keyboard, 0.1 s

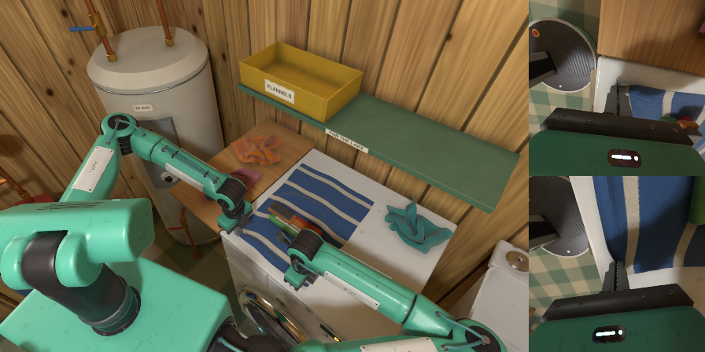R 82 886 358, 0 100 0, 65 0 76, 2. L -114 886 535, 1 100 1, 65 -1 76, 3. Base. Camera 899, -2 75 66, 100 3 0

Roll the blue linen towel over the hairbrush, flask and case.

R> x2 L> x3
